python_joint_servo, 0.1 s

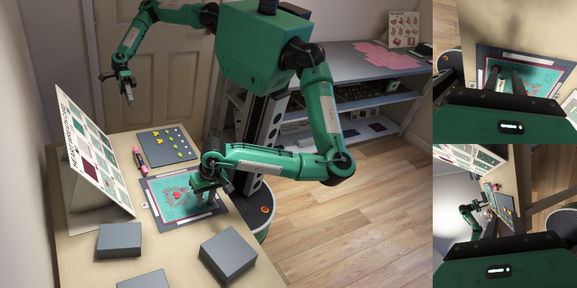R joints 35 79 -63 112 -36 34 1, 487 -282 944, 29 85 -44, -15 -41 -90, 31. L joints 51 48 -60 102 65 -93 118, 566 286 887, 0 0 -100, 95 -31 0, 31. Torso joints 691. Base. Camera 1092 727 1666, -61 -50 -62, -71 69 14
right.servo_j([0.604, 1.372, -1.094, 1.958, -0.621, 0.588, 0.012])
right.gripper.move(0.031)
left.servo_j([0.882, 0.846, -1.042, 1.772, 1.143, -1.632, 2.051])
left.gripper.move(0.031)
torso.move(0.691)
base.move(0.000, 0.000, 0.000)

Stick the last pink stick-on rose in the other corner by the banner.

right.servo_j([0.604, 1.373, -1.094, 1.959, -0.620, 0.588, 0.011])
left.servo_j([0.896, 0.834, -1.034, 1.812, 1.150, -1.667, 2.094])
